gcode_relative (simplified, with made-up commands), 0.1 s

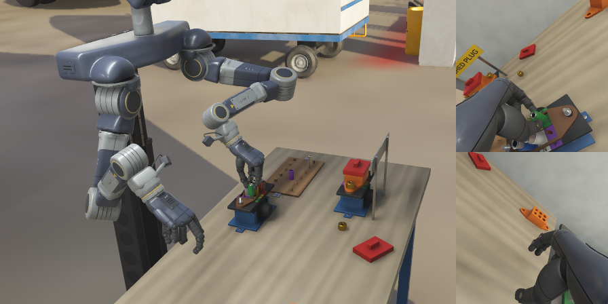R 383 -393 1006, 0 0 -100, 100 1 0, 69, tips 15 5 125, 24 88 126, 6 89 126, -10 40 66, -21 39 60. L 380 -16 980, 1 0 -100, -100 -1 -1, 5, tips 16 -33 125, 16 -60 125, 6 -45 63, -11 -43 56, -22 -42 51. Base. Camera 992 -1176 1668, -47 79 -40, 87 48 -7

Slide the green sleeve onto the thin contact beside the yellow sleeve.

T1 G91 G1 X0.0 Y0.0 Z0.0 A0.0 B0.0 C0.0 S69.4
T2 G91 G1 X-0.2 Y-0.1 Z-2.4 A0.0 B0.0 C0.0 S0.0
